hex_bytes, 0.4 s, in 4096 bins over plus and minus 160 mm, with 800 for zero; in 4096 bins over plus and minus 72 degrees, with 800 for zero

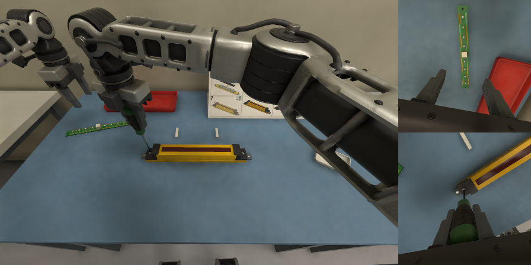R -168 291 293, 0 100 0, 94 0 -35, 29. L -401 314 437, 0 100 0, 0 0 100, 63. Base. Head -2 49. Camera 467, 0 75 66, 100 0 0

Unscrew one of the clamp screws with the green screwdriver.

7F47E67FD7FA7FFD76D338008008008008008006CA800800800800800
